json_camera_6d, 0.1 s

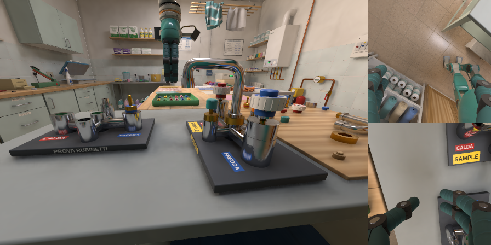R -39 -143 409, -1 95 31, 6 31 -95, 32, tips 0 -25 145, 12 24 147, -12 24 147. L -421 -43 -198, 0 94 34, 79 -21 58, 126, tips 0 75 145, 12 -74 147, -12 -74 147. Base. Head -38 20. Camera 1008, 0 -94 -34
{"right": {"position": [-0.039, -0.143, 0.409], "rotation": [0.998, -0.010, 0.055, 0.056, 0.315, -0.948], "gripper": 0.032, "thumb": [0.000, -0.025, 0.145], "index": [0.012, 0.024, 0.147], "middle": [-0.012, 0.024, 0.147]}, "left": {"position": [-0.421, -0.043, -0.198], "rotation": [-0.616, -0.273, 0.739, 0.788, -0.209, 0.579], "gripper": 0.126, "thumb": [0.000, 0.075, 0.145], "index": [0.012, -0.074, 0.147], "middle": [-0.012, -0.074, 0.147]}, "base": [0.000, 0.000, 0.000], "head": [-0.665, 0.349]}

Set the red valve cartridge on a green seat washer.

{"right": {"position": [0.020, -0.146, 0.435], "rotation": [0.939, -0.113, 0.326, 0.345, 0.298, -0.890], "gripper": 0.031, "thumb": [0.000, -0.025, 0.145], "index": [0.012, 0.024, 0.146], "middle": [-0.012, 0.024, 0.147]}, "left": {"position": [-0.421, -0.043, -0.198], "rotation": [-0.616, -0.273, 0.739, 0.788, -0.208, 0.580], "gripper": 0.126, "thumb": [0.000, 0.075, 0.145], "index": [0.012, -0.074, 0.147], "middle": [-0.012, -0.074, 0.147]}, "base": [0.000, 0.000, 0.000], "head": [-0.662, 0.348]}
